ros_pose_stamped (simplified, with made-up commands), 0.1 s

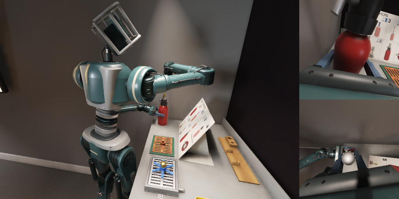R 484 -124 312, 38 27 -88, 60 -80 1, 33. L 486 -129 99, 36 -92 -18, -93 -36 0, 83. Base. Camera -500 -574 573, 81 49 -31, 52 -85 4
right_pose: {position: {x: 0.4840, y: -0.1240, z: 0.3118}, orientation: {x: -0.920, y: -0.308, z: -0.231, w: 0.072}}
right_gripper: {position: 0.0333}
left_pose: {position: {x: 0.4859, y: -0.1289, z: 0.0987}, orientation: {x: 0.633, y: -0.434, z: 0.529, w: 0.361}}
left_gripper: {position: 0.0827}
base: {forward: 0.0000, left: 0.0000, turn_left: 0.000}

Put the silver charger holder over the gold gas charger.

right_pose: {position: {x: 0.4839, y: -0.1240, z: 0.2938}, orientation: {x: -0.920, y: -0.308, z: -0.232, w: 0.072}}
right_gripper: {position: 0.0254}
left_pose: {position: {x: 0.4857, y: -0.1291, z: 0.0987}, orientation: {x: 0.634, y: -0.435, z: 0.529, w: 0.360}}
left_gripper: {position: 0.0728}
base: {forward: -0.0001, left: 0.0000, turn_left: 0.000}
